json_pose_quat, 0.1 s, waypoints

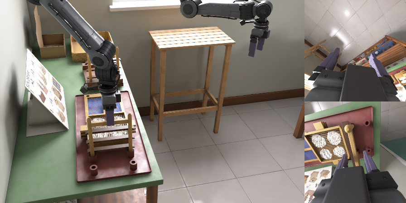R 291 -449 212, 1 0 -100, 76 -65 0, 50. L 545 338 309, 0 0 -100, 0 -100 0, 94. Base. Camera 1046 -1174 947, -51 67 -53, 79 61 2
{"right": {"position": [0.291, -0.449, 0.212], "rotation": [0.002, 0.908, 0.419, 0.002], "gripper": 0.050}, "left": {"position": [0.545, 0.338, 0.309], "rotation": [0.000, -1.000, 0.000, 0.000], "gripper": 0.094}, "base": [0.000, 0.000, 0.000]}

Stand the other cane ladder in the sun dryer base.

{"right": {"position": [0.290, -0.450, 0.188], "rotation": [-0.001, 0.906, 0.423, 0.000]}, "base": [0.000, 0.000, -0.001]}
